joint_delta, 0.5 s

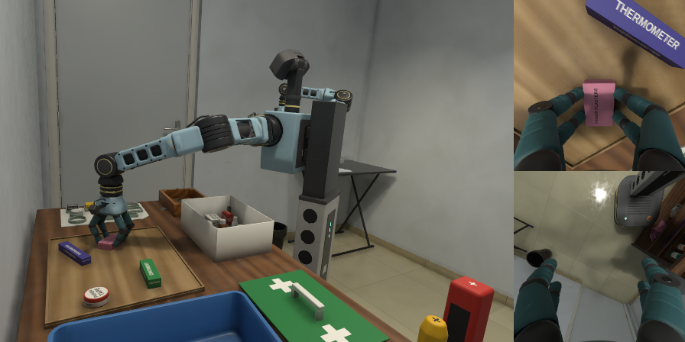R joints 44 133 -22 127 -49 94 104, 263 -393 328, 0 0 -100, 0 100 0, 112, tips 19 -66 131, 19 66 131, -19 66 131, -19 -66 131. L joints 77 99 -100 78 -83 68 -2, 310 644 30, 0 0 -100, 94 34 0, 36, tips 19 25 131, 19 -27 131, -19 -26 131, -19 26 131. Torso joints 654. Base. Camera -466 1237 439, 46 -87 -19, -87 -48 8

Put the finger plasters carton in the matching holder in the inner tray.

R499500500499500500500500 L516505564566463573525485t500485495i500524491m500523491r500477492 B500500500
